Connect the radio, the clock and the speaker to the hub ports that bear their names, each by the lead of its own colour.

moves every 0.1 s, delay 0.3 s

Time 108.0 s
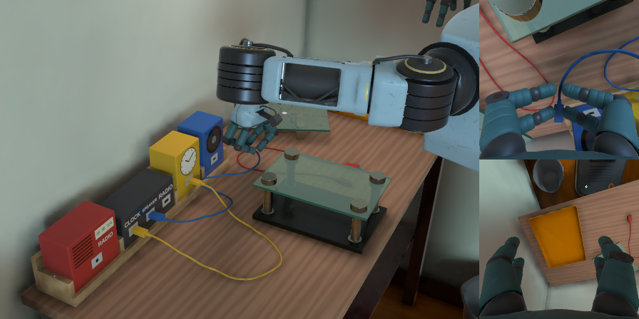C532 R625626634500600500430500429112t519434631i519566631m481566631r481434631e692599609 L505684563502600500428501430005t519511609i519489609m481488610r481512610e502604491

L492517493
L498511497r500490493
hold
Lm500511492
hold
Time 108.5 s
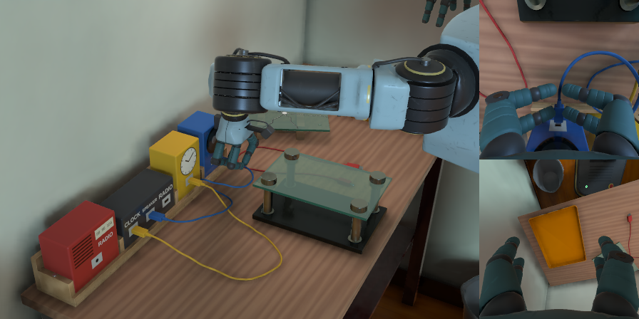C532 R625626634500600500430500429112t519434631i519566631m481566631r481434631e692599610 L498691557502600501453502412005t519511609i519489609m481488610r481512609e501605486

hold
L498500501500500501500
L496501502500500502500r500489493
L495501503
L495500502m500512492
L496499502
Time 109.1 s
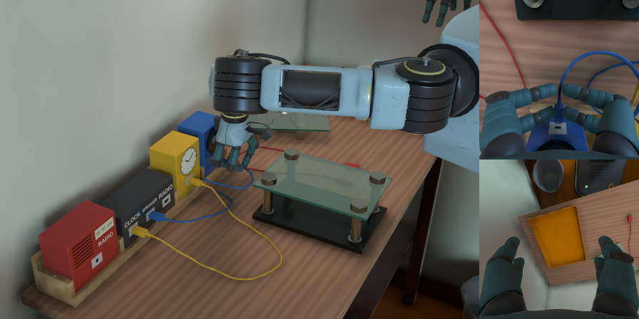C532 R625626634500600500430500429112t519434631i519566631m481566631r481434631e692599610 L497691557501600501452501412005t519511609i519489609m481488609r481512609e501606486

L496499502
Lr500488492
L498500500m500512491
hold
hold
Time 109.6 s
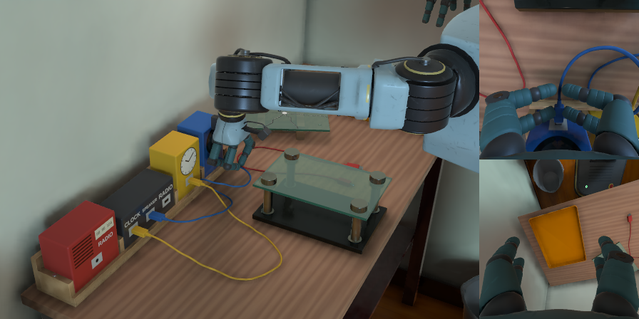C532 R625626634500600500430500429112t519434631i519566631m481566631r481434631e692599610 L495691559500600501452501412005t519511609i519489609m481488609r481512610e501606487

hold
L498499500m500513491r500488491
L496499501
L494500502r500487491
L493500503
L492500503
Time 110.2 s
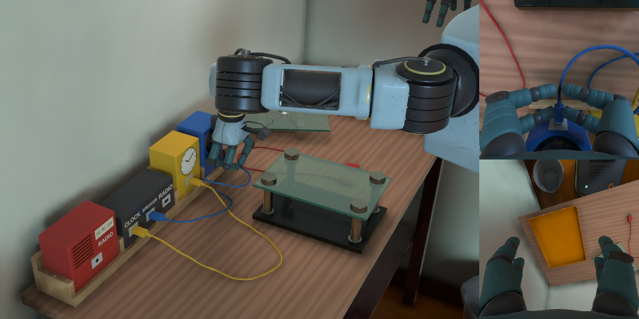C532 R626626634500600500430500429112t519434631i519566631m481566631r481434631e692599610 L495691559500600501452501412005t519511609i519489609m481488609r481512610e501606488

L492500503
L492500503
hold
Lm500513490r500486490
hold
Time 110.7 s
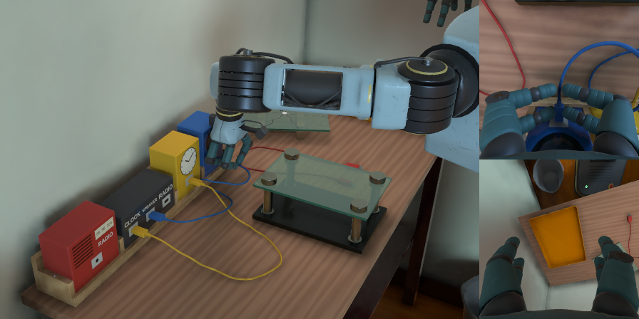C532 R626626634500600500430500429112t519434631i519566631m481566631r481434631e692599610 L494691560499600501452501412005t519511609i519489609m481488609r481512609e501607489

hold
L497500500
L498500500t500506500i500494500m500508491r500491491
Lt500508501i500492500m500505492r500494492
Lt500507500m500504492r500496492
L498499500t500504500m500503493r500497493
Lm500502495r500497495
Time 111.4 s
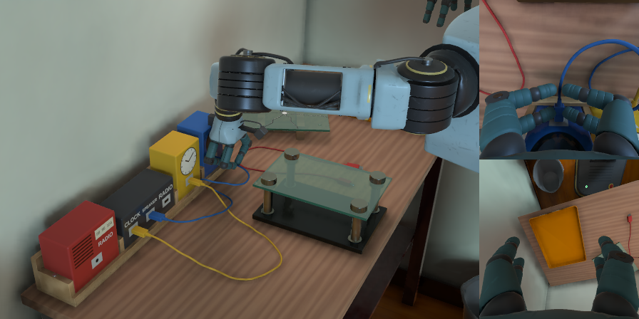C532 R626626634500600500430500429112t519434631i519566631m481566631r481434631e692599610 L494691560499600501452501412007t519512609i519488609m481488609r481512609e501607489

Lm500501497r500498497
L501498499m500499500r500500499
L502491499m500497502r500502501
L507482501m500495504r500503502
L523477507500502500500m500494505r500505504
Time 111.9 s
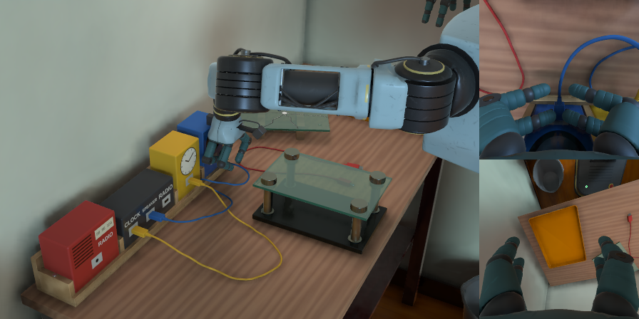C532 R625626635500600500430500429112t519434631i519566631m481566631r481434631e692599610 L493691560500600501452501412021t519519609i519481609m481489603r481512604e501607489

L540479514500507500500t500503500i500497500m500492505r500508505
L548486516499522500500r500508504
L546493516499538500500i500497500
L540498513499550499500
L535500511500555499500
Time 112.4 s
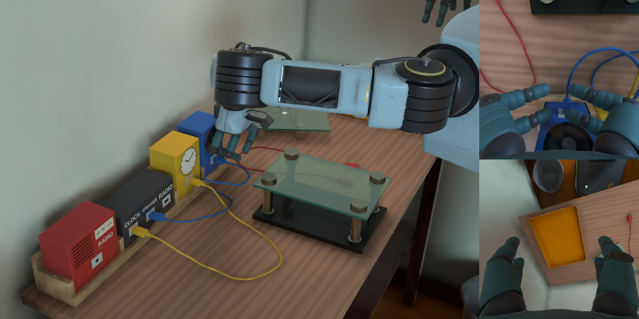C532 R625626634500600500430500429112t519434631i519566631m481566631r481434631e692599610 L499685562500600501450501413022t519520609i519481609m481483608r481516607e501604489

L533500509500556499500m500499500e506498516
L533499508500556500500
L533499507500556500500
L533499507499556500500
L533500506499557500500
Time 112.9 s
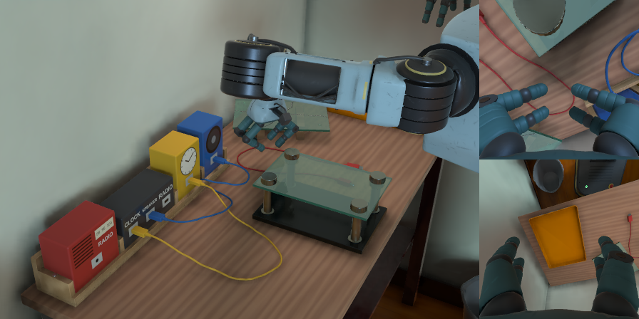C532 R625626634500600500430500429112t519434631i519566631m481566631r481434631e692599610 L516684569500600500407500463027t519522609i519478609m481479609r481522609e504604497

L533500505500557500500
L534500504500557500500
L534499504500556500500
L534499503500556500500
L533499503500556500500
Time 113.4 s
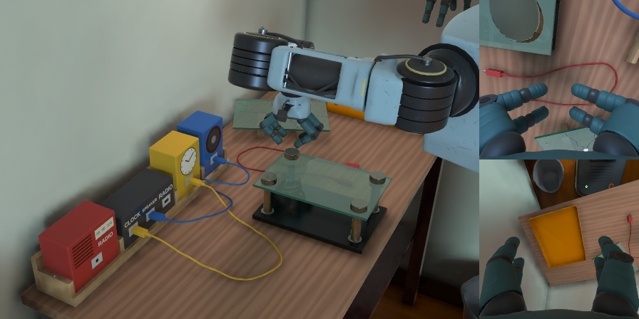C532 R626626635500600500430500429112t519434631i519566631m481566631r481434631e692599610 L530684572499600499410500544027t519522609i519478609m481478609r481522609e507603504

L533501503500557500500
L534502503500556500500
L537507503500553500500e516502520
L539511502501547500500
L530518501501533500500
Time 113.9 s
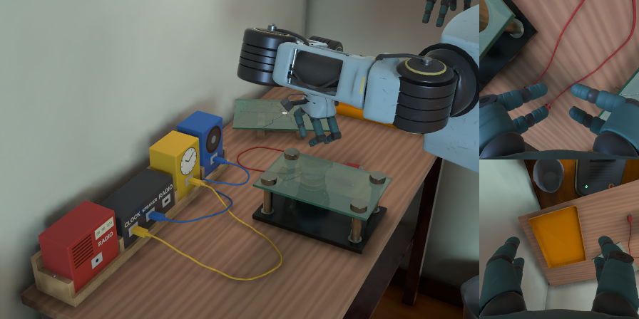C532 R626626634500600500430500429112t519434631i519566631m481566631r481434631e692599610 L544684575498600499472500596027t519522609i519478609m481478609r481522609e511604510

L518521500
L507517500
hold
hold
L500500498500500500500
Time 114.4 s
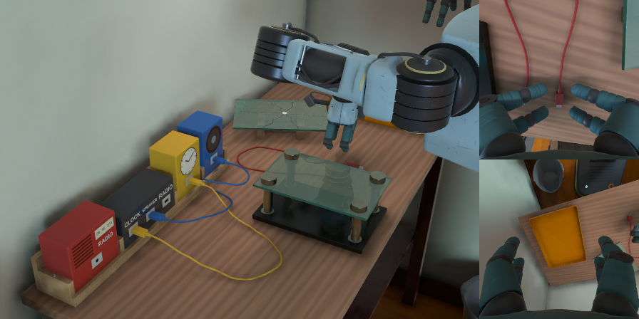C532 R626626635500600500430500429112t519434631i519566631m481566631r481434631e692599610 L558688576498600500531500595027t519522609i519478609m481478609r481522609e517606518

hold
hold
L502503498
L504507497
L505515496
L504521496
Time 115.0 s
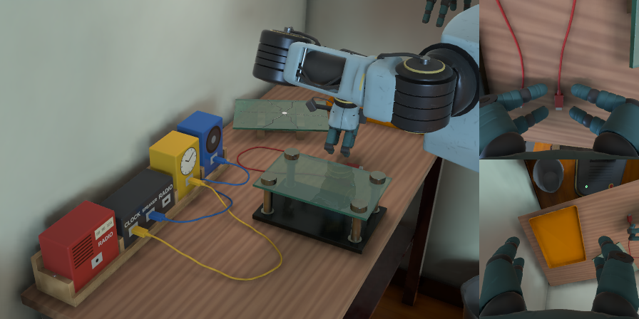C532 R626626634500600500430500429112t519434631i519566631m481566631r481434631e692599610 L559692576498600500533500594027t519522609i519478609m481478609r481522609e518608518

L503522497
L501520498
L500515499
L500511499
L500506499
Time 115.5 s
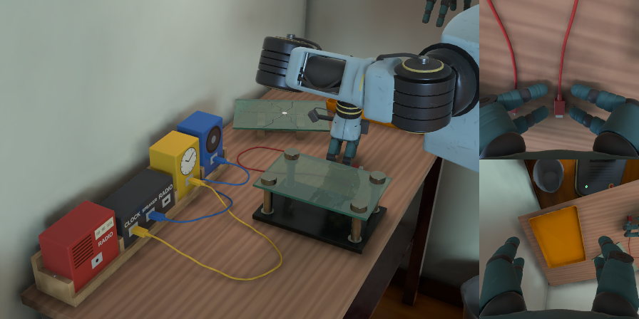C532 R626626634500600500430500429112t519434631i519566631m481566631r481434631e692599610 L560699576498600500533500594027t519522609i519478609m481478609r481522609e519611519

hold
hold
Lt500495500i500505500m500506501r500494501
Lm500510501r500490501
Lt500495500i500505500m500505501r500495501
Lt500495500i500505500m500505500r500495500
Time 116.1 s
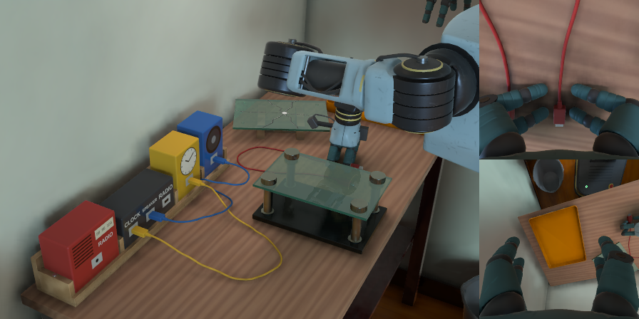C532 R626626634500600500430500429112t519434631i519566631m481566631r481434631e692599610 L560702576498600501533500594027t519522609i519478609m481478609r481522609e520614519

Lt500495500i500505500m500499500r500501500
Lt500500499i500501499m500501499r500499499
Lt500500499i500502498m500504498r500496498
Lt500499498i500504497m500506497r500494497
L500500499i500504497m500507497r500493497
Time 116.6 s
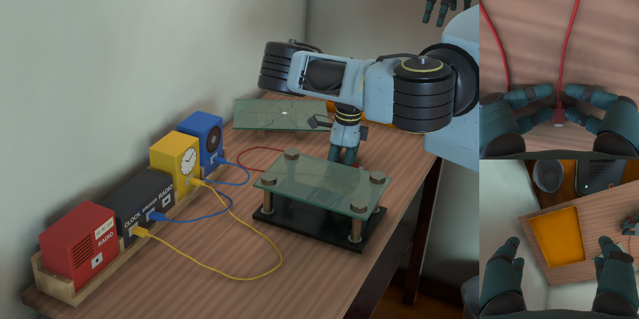C532 R626626634500600500430500429112t519434631i519566631m481566631r481434631e692599610 L560702575498600500533500594013t519514609i519485609m481485609r481515609e520614519

L500496499m500506497r500494497
L500491499t500499499
L500480499
L500472499
L500475498
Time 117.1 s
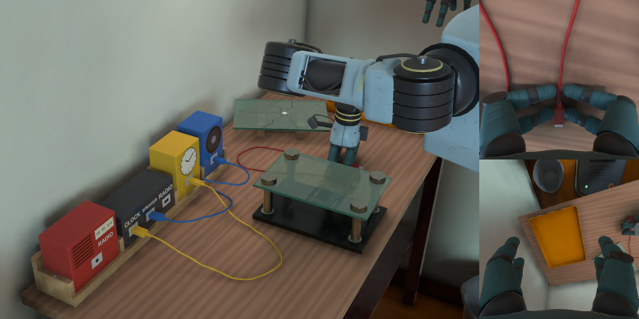C532 R625626634500600500430500429112t519434631i519566631m481566631r481434631e692599610 L560702576498600500533500594007t519513607i519489606m481486608r481514608e520614520

L500486498
hold
hold
hold
hold
